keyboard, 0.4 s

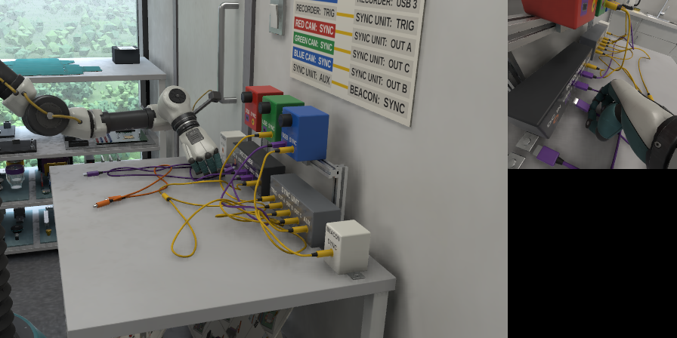R -67 487 1397, 40 91 9, 32 -5 -95, 0, tips 17 37 106, 19 52 108, 7 45 62, -10 43 56, -22 42 51. Base. Camera 494, 1 31 95, 100 -3 0

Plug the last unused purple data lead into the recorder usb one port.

> d3 w1
